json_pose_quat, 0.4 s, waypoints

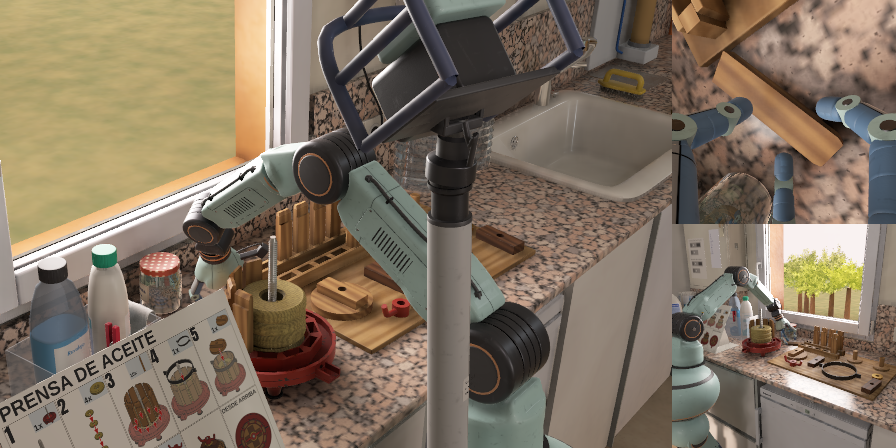R 642 -101 32, 19 -37 -91, -42 80 -42, 60, tips 0 -38 147, 33 19 147, -33 19 147. Base. Camera -557 1100 1060, 55 -71 -45, -78 -63 4
{"arm": {"position": [0.642, -0.101, 0.032], "rotation": [0.050, -0.234, 0.948, -0.208], "gripper": 0.060, "thumb": [0.000, -0.038, 0.147], "index": [0.033, 0.019, 0.147], "middle": [-0.033, 0.019, 0.147]}, "base": [0.000, 0.000, 0.000]}

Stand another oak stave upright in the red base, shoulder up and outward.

{"arm": {"position": [0.642, -0.101, 0.020], "rotation": [0.049, -0.235, 0.948, -0.208], "gripper": 0.061, "middle": [-0.032, 0.019, 0.146]}}
